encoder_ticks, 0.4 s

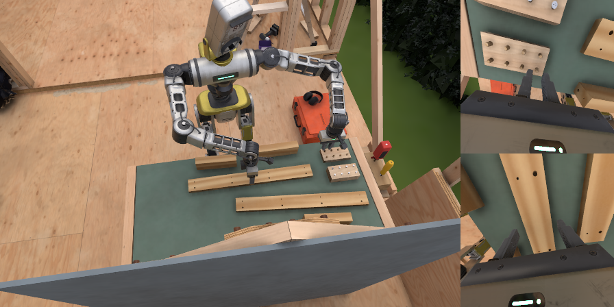R joints 88 5 -104 75 92 -76 -15, 464 24 76, 0 0 -100, 100 -10 0, 78. L joints 51 72 -55 95 78 -88 14, 419 421 84, 0 0 -100, -10 -99 0, 20. Torso joints 473. Base. Camera 1082 -165 1317, -52 8 -85, 23 97 -4
3054,2109,866,2901,3096,1183,1878,78,2629,2862,1417,3124,2940,1043,2203,20,473,0,0,2048

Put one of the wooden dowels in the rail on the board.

3054,2109,866,2901,3096,1183,1878,78,2606,2858,1409,3116,2929,1074,2200,20,473,0,0,2048
